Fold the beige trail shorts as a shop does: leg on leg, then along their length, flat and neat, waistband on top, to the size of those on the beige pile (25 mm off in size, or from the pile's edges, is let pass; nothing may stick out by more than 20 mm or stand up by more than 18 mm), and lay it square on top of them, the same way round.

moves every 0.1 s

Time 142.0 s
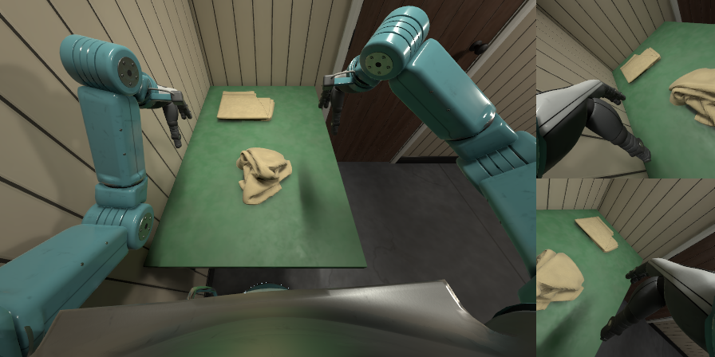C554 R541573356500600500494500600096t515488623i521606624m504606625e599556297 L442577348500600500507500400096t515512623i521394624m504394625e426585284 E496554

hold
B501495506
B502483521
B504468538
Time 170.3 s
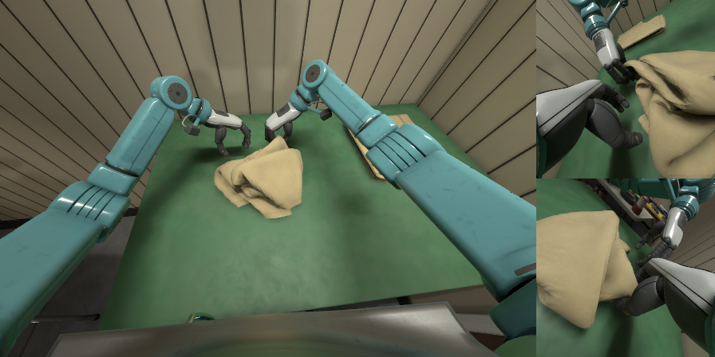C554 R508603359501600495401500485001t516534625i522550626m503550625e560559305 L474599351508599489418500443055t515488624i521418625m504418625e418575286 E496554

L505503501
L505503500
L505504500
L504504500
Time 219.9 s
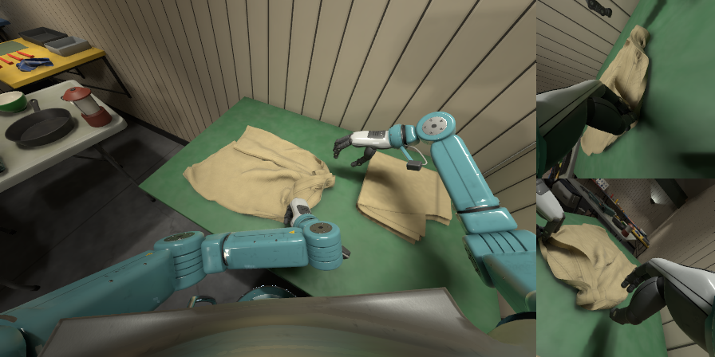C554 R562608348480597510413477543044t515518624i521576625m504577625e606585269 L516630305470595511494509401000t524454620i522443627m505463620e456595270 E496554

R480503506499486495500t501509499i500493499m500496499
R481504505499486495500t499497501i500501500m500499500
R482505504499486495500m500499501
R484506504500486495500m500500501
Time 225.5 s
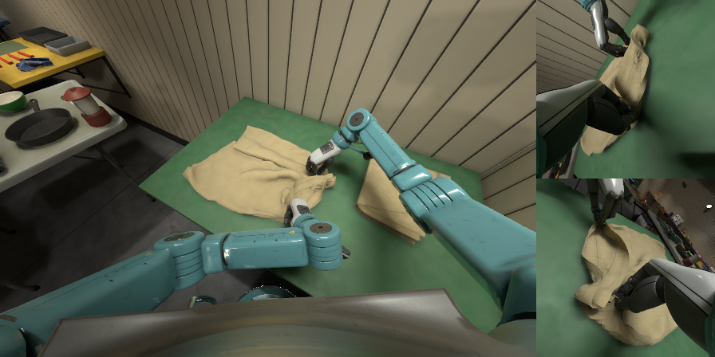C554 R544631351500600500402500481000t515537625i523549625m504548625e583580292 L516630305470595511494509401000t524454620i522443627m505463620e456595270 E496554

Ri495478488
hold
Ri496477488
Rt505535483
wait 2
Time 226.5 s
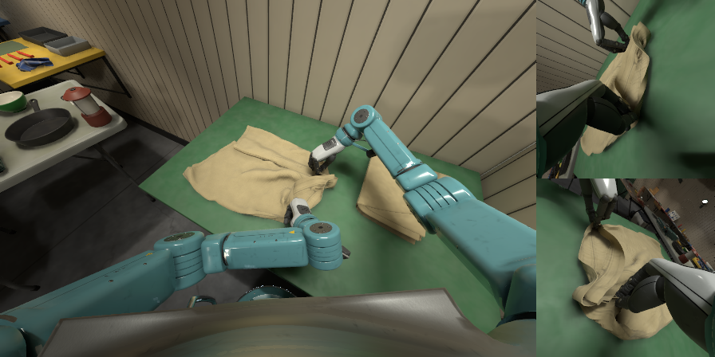C554 R545627352500600500401500486000t515538625i522549625m505548626e585579291 L516630305470595511494509401000t524454620i522443627m505463620e456595270 E496554

R504488502500506500500
R504488502500505500500
R504489502499505500500
R504490503499505500500
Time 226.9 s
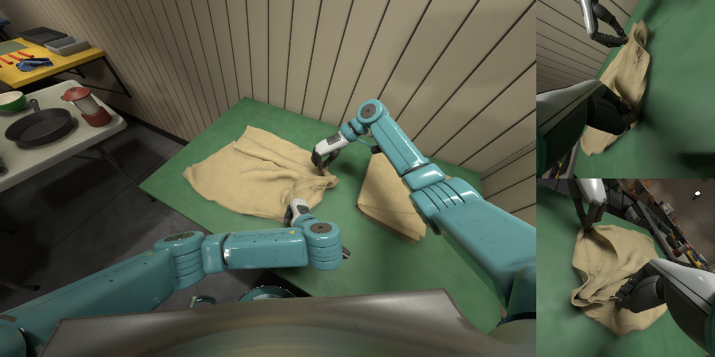C554 R547622353500600499400500494000t515538625i522549625m505548626e587579290 L516630305470595511494509401000t524454620i522443627m505463620e456595270 E496554

R503493502500503500500
hold
hold
hold
R504497505500503502500 L499497501
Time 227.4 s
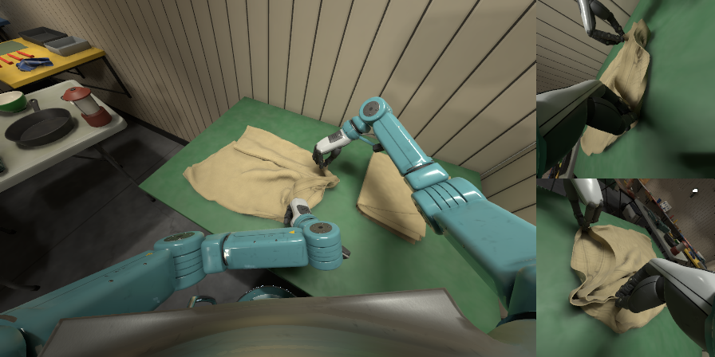C554 R548621353500600499400500496000t515538625i522549625m505548626e588578290 L516630305470595511494509401000t524454620i522443627m505463620e456595270 E496554

R508493510500506503500 L498494501
R509491512501507504500 L498493501501499499500
R509492511501506504500 L498493501
R509493511500506504500 L497493501501500499500
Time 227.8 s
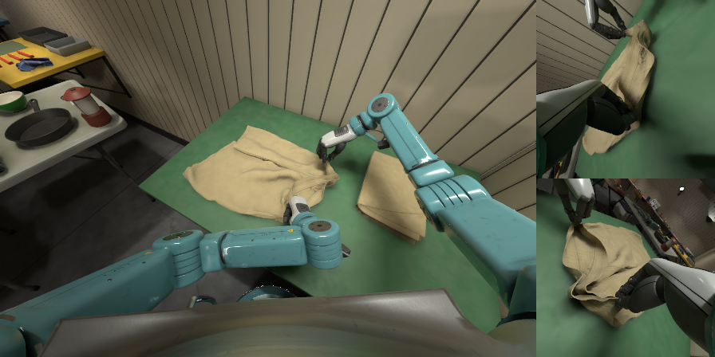C554 R551618358495600500400495505000t515538625i522549625m505548626e589577291 L515627305471595511495510401000t524454620i522443627m505463620e455595271 E496554

R509493510500507503500 L497492502501500499500
R509494510501507503500 L497493502
R509495509501507504500 L498493501500499499500
R509496509500507504500 L498493501
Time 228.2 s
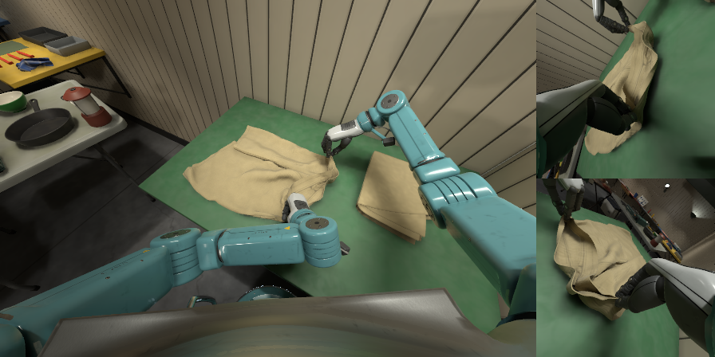C554 R555615362489599501402489515000t515538625i522549625m505548626e590575291 L514624306472595512495511401000t524454620i522443627m505463620e454595272 E496554

R509496508500507504500 L498492502501500499500
R509497507501506504500 L497492502
R509499507502506504500 L497493501501499499500e499503496
R509499507502506505500 L498493501e501506491
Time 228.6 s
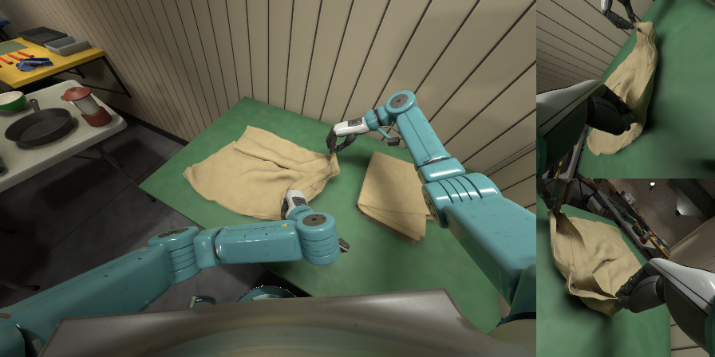C554 R558614365484599504404483524000t515538625i522549625m505548626e591575291 L513621307474596513496512401000t524454620i522443627m505463620e453595272 E496554

R509498506502505506500 L498492501501500499500e502506491
R509499505502505505500 L498493501501500499500e501505492
R509500505502506505500 L497493501e501505493
R508499505502506505500 L498493501e502504494
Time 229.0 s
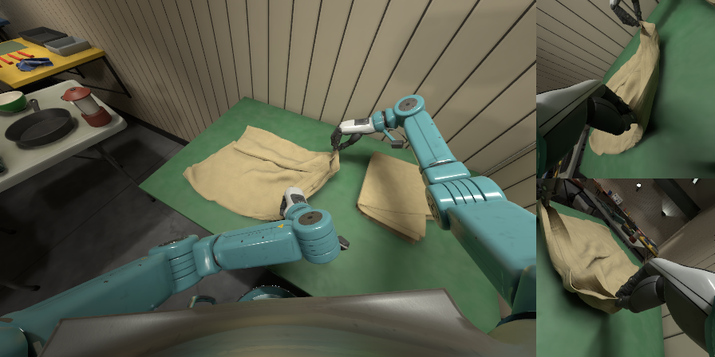C554 R562613368476597508408475531000t515538625i522549625m505548626e593576290 L512617307475596514496513401000t524454620i522443627m505463620e454597268 E496554

R509499505502506505500 L498493502501499499500e502503494
R509499504502506505500 L498492501e501503494
R508500503502505505500 L497493501501500499500e501503495
R505501502501503503500 L498496501
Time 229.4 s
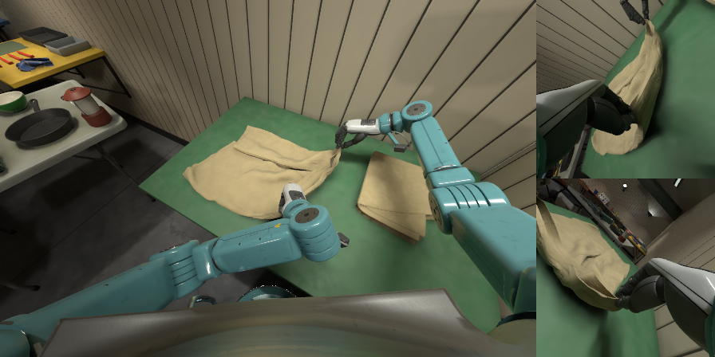C554 R565613370470594513413467537000t515538625i522549625m505548626e594577288 L511614308476596515497514401000t524454620i522443627m505463620e454598266 E496554

R502500501
hold
hold
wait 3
R502500502
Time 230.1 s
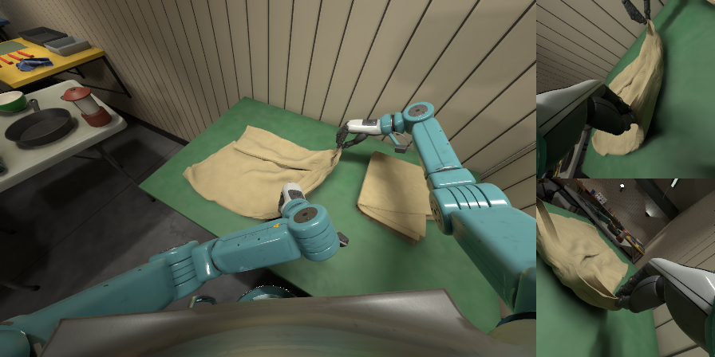C554 R566613370469594514414466538000t515538625i522549625m505548626e594577288 L511614308476596515497514401000t524454620i522443627m505463620e454599266 E496554

R503500504
R503499505
R503500504
R504500504
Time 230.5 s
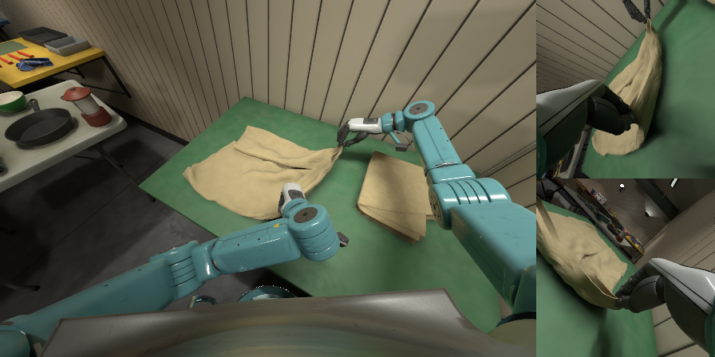C554 R567613372469594513414466538000t515538625i522549625m505548626e593575290 L511614308476596515497515401000t524454620i522443627m505463620e454599266 E496554

R504499505
R504499505
R504500505
R504500504
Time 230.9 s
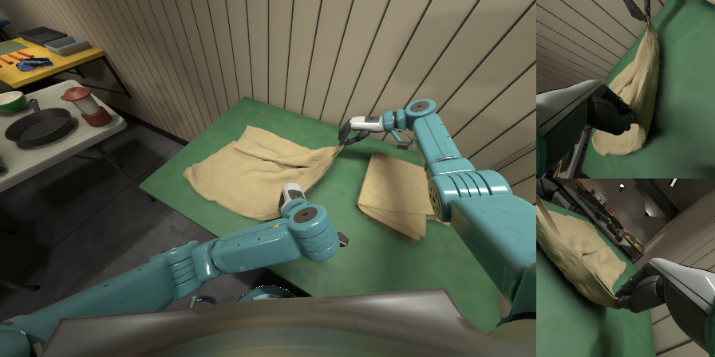C554 R569613374469594513414466538000t515538625i522549625m505548626e592572292 L511614308476596515497515401000t524454620i522443627m505463620e454599266 E496554

R504499505
R504500505
R504500505
R505500505
